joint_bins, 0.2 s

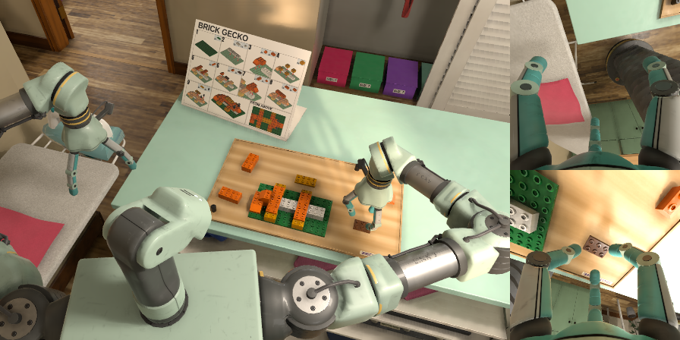R joints 100 81 -107 111 -122 99 -68, 385 -463 60, 0 0 -100, -38 -92 1, 48, tips 0 -32 146, 27 16 147, -28 16 147. L joints 109 45 -89 109 -115 122 -67, 451 218 235, 0 0 -100, 0 -100 0, 142, tips 0 82 147, 71 -41 147, -71 -41 147. Torso joints 369. Base. Camera -209 -106 970, 65 -6 -76, -7 -100 2

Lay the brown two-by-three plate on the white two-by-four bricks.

122 127 127 128 128 119 133 86 128 128 128 128 128 128 128 128 128 128 128 128 128 128 128 128 255 128 128 128 128 128 128 128 128 128 128 128 128 128
